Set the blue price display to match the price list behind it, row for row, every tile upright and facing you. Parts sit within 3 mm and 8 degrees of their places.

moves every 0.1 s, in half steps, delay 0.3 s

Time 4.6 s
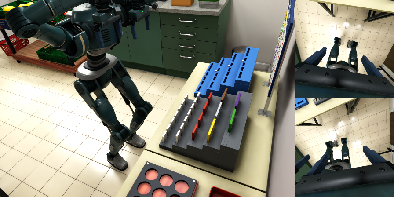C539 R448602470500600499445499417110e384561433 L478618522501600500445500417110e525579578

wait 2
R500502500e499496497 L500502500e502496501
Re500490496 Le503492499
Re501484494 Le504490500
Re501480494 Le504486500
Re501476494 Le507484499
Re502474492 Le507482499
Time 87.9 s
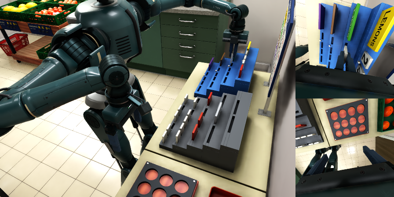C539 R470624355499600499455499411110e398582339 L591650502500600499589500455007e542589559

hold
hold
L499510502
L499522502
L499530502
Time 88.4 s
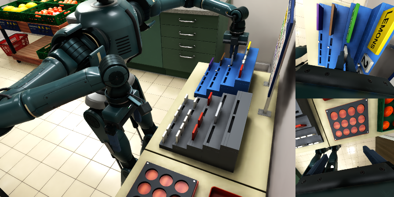C539 R470624355499600499455499411110e398582339 L592652503500600499589500455007e542589558

L500530500
L500518500
hold
hold
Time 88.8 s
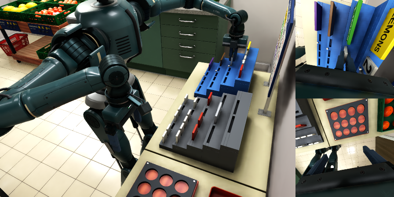C539 R470624355499600499455499411110e398582339 L592657503500600499589500455007e542591558

L500500500500500500515
hold
hold
hold
L500498500
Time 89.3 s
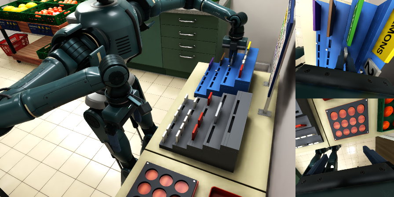C539 R470624355499600499455499411110e398582339 L592658503500600499589500455010e542591558

L500484500
L498464499
L494442495
L485428486
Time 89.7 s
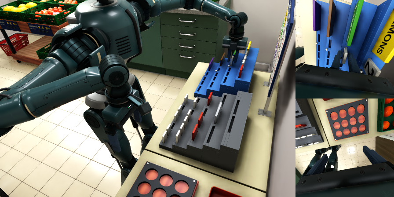C539 R470624355499600499455499411110e398582339 L592658503500600499589500455022e542591558

L462434468
L440448451
L425474439
L421498435e513494482
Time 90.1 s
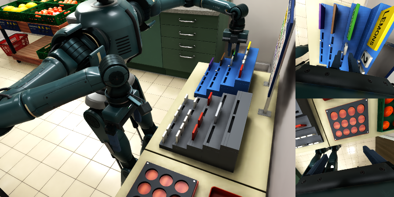C539 R470624355499600499455499411110e398582339 L590647501500600499589499455022e542588559

L420514432
L421522435
L421526435
L422528436
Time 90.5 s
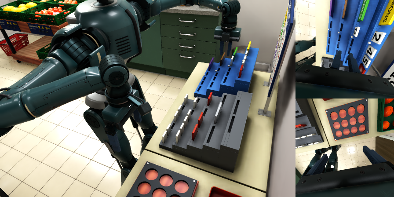C539 R470624355499600499455499411110e398582339 L575640489501600499589499455022e543587557

L421528435
L421528435502500501500
L422528436
L421530435e524518423
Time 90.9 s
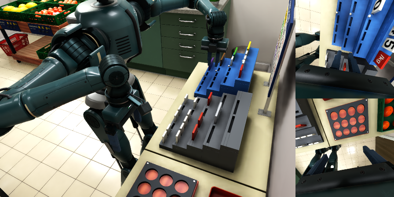C539 R470624355499600499455499411110e398582339 L558645474501600499589499455022e548589549

L421530435
L424530436
L424540436
L430548442
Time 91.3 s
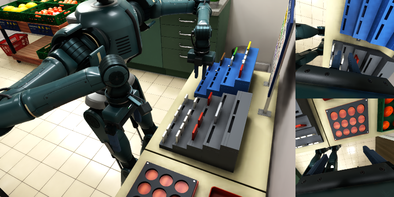C539 R470624355499600499455499411110e398582339 L541652460500600500589500455022e554594533

L438562450
L452574461
L471574477
L487568489
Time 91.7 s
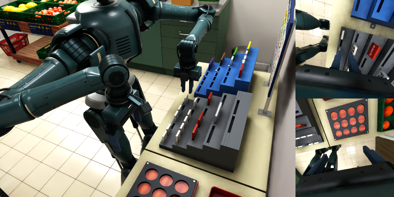C539 R470624355499600499455499411110e398582339 L525661446501600501589500455022e556601514

L496554498
L500538500
L500520500
hold
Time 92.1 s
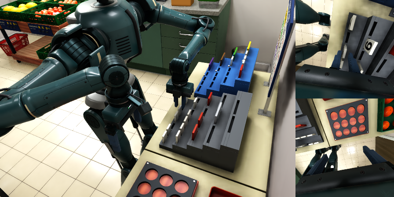C539 R470624355499600499455499411110e398582339 L518676440501600501589500455022e552611505

hold
hold
L502498501500500500478
hold
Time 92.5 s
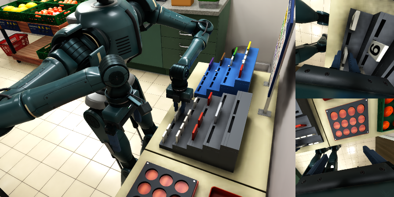C539 R470624355499600499455499411110e398582339 L517682440501600500589499455022e551613505

L500500500
hold
hold
hold
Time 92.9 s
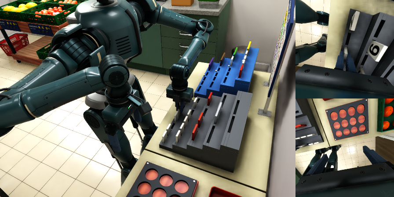C539 R470624355499600499455499411110e398582339 L518681440501600500589499455007e551613505

L500492500
L500474500
L504452502
L507432503
L520420514
L538414527
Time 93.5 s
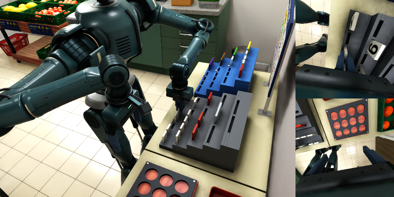C539 R470624355499600499455499411110e398582339 L518679440501600500589500455007e552612505

L554424540
L566440548
L576456555
L582466560e493466588
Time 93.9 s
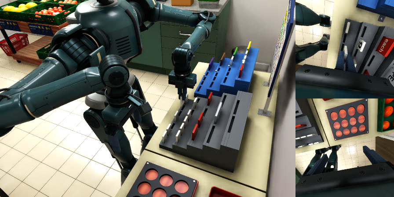C539 R470624355499600499455499411110e398582339 L522662444501600500589499455007e555603510

L584478561e487472582
L587486560e482480578
L586492562e479484570
L586494562e478484563
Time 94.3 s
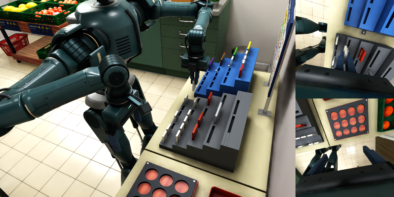C539 R470624355500600499455499411110e398582339 L538652455500600500589500455007e555595528

L586496562
L587496563
L586496562498500499500
L582496560
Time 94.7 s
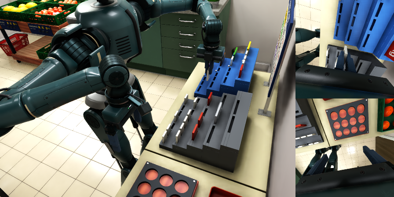C539 R470624355499600499455499411110e398582339 L556649469500600500589500455007e551591544

L575500556
L566504548
L548512534
L528522520
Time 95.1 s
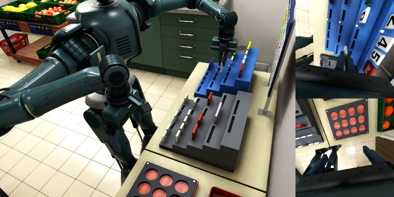C539 R470624355500600499455499411110e398582339 L575648483500600499589500455007e546589552

L511520510
L505510503
hold
hold
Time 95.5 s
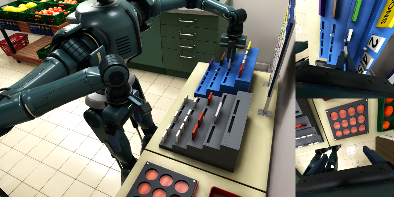C539 R470624355499600499455499411110e398582339 L585651491500600499589500455007e545590554

hold
L497510501
L499522502
L499530502
L500530500
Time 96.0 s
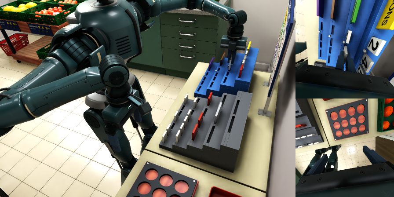C539 R470624355499600499455499411110e398582339 L586652491500600499589500455007e545590554

L500518500
L500506500
hold
hold
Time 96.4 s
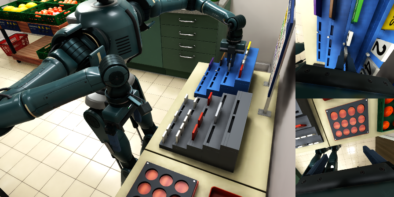C539 R470624355499600499455499411110e398582339 L586658491500600499589499455007e545592554

L500502500500500500515
hold
hold
hold
L500490500
